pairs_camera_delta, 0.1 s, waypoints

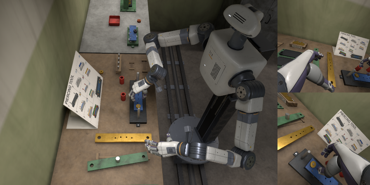R 0 34 1320, -4 61 79, -98 14 -16, 40, tips 14 20 124, 24 74 126, 6 74 125, -10 40 66, -22 39 60. L 94 229 1082, -31 -18 93, 93 -26 26, 96, tips 15 12 123, 21 -106 124, 4 -106 125, -13 -107 122, -28 -104 102. Base. Camera 1219, 4 -61 -79

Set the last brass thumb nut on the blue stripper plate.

R: position x=-7 y=-7 z=+6 rotation rx=+0.0 ry=+0.0 rz=-0.3 grip=+4 thumb thumb_x=+1 thumb_y=-2 thumb_z=+0 index index_x=+0 index_y=+2 index_z=+0 middle middle_x=+0 middle_y=+2 middle_z=+0 ring ring_x=+0 ring_y=+0 ring_z=-1 little little_x=+0 little_y=+0 little_z=+0 | L: position x=+0 y=+0 z=-1 | base forward=+0 left=+0 turn_left=+0.0
